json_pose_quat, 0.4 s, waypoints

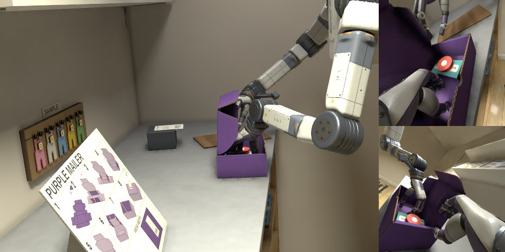R 454 -156 916, 23 61 -75, 26 71 66, 38, tips 15 20 124, 22 74 126, 4 72 125, -12 74 122, -27 76 109. L 404 0 818, 0 -1 -100, -76 64 -1, 37, tips 16 -21 124, 21 -73 126, 4 -74 125, -12 -74 121, -27 -76 109. Base. Camera 248 1558 1335, 21 -95 -23, -98 -19 -8
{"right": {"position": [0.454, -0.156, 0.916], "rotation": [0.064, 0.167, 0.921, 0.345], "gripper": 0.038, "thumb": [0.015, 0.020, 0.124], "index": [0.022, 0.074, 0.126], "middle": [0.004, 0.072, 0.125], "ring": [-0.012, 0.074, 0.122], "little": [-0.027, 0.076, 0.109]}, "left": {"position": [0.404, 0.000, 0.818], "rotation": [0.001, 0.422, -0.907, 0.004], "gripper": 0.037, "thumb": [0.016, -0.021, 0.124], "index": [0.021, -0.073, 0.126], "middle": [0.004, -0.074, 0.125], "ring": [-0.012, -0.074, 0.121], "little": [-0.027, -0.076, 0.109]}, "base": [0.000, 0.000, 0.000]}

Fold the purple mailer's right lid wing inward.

{"right": {"position": [0.455, -0.119, 0.913], "rotation": [0.118, 0.308, 0.881, 0.339], "gripper": 0.039, "index": [0.021, 0.074, 0.126], "middle": [0.004, 0.074, 0.125]}, "left": {"position": [0.404, 0.003, 0.807], "rotation": [0.001, 0.424, -0.906, 0.000], "gripper": 0.022, "thumb": [0.018, -0.028, 0.123], "index": [0.021, -0.074, 0.126], "middle": [0.004, -0.073, 0.125]}}
